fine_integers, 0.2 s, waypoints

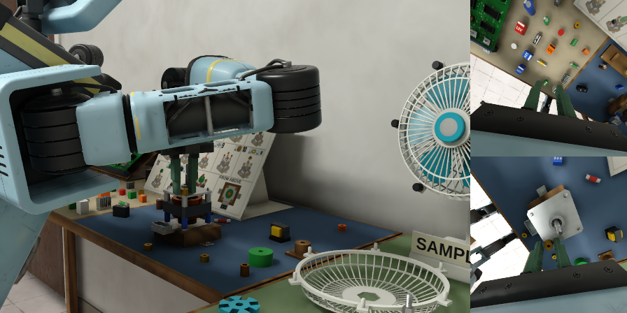R 400 -92 120, 0 0 -100, 97 -25 0, 22. L 403 332 172, 0 0 -100, 35 -94 0, 29. Base. Camera -249 -971 371, 66 73 -17, 75 -66 1
39970,-9196,11970,-24789,-19280,8,2245,40316,33181,17165,-30906,-5501,54,2865,0,0,0

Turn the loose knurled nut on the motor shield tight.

39983,-9198,11961,-24804,-19259,14,45,40308,33190,17148,-30906,-5503,57,2865,6,5,0
